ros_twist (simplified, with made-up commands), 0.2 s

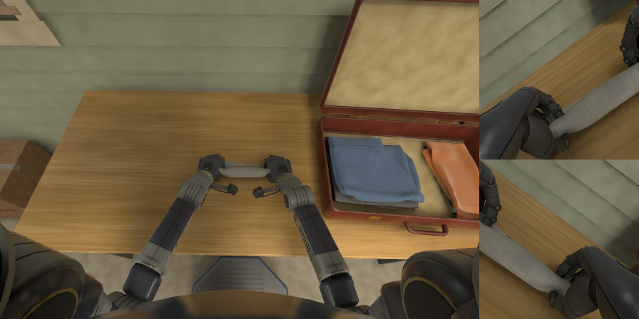R 471 -98 822, 27 14 -95, 95 11 28, 19, tips 16 33 122, 20 66 124, 4 68 125, -13 66 121, -28 68 109. L 470 79 823, 24 -14 -96, -96 9 -25, 24, tips 16 -30 123, 21 -68 125, 4 -70 125, -13 -67 121, -28 -69 109. Base. Head 1 60. Camera 98 1 1561, 50 1 -87, 2 -100 0

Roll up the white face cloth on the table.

right_twist: {linear: {x: 0.020, y: 0.001, z: -0.011}, angular: {x: 0.00, y: 0.37, z: 0.00}}
right_gripper: {position: 0.018}
right_thumb: {thumb_x: 0.000, thumb_y: -0.014, thumb_z: 0.007}
right_index: {index_x: 0.000, index_y: 0.000, index_z: 0.000}
right_middle: {middle_x: 0.000, middle_y: -0.006, middle_z: -0.001}
right_ring: {ring_x: 0.000, ring_y: 0.002, ring_z: 0.000}
right_little: {little_x: 0.000, little_y: -0.001, little_z: 0.000}
left_twist: {linear: {x: 0.018, y: -0.005, z: -0.006}, angular: {x: 0.00, y: 0.19, z: 0.00}}
left_gripper: {position: 0.015}
left_thumb: {thumb_x: 0.001, thumb_y: -0.010, thumb_z: -0.002}
left_index: {index_x: 0.000, index_y: 0.000, index_z: 0.000}
left_middle: {middle_x: 0.000, middle_y: 0.009, middle_z: 0.004}
left_ring: {ring_x: 0.000, ring_y: 0.008, ring_z: 0.000}
left_little: {little_x: 0.000, little_y: 0.006, little_z: 0.000}
cmd_vel: {linear: {x: 0.000, y: 0.000}, angular: {z: 0.00}}
head: {pan: 0.00, tilt: 0.00}
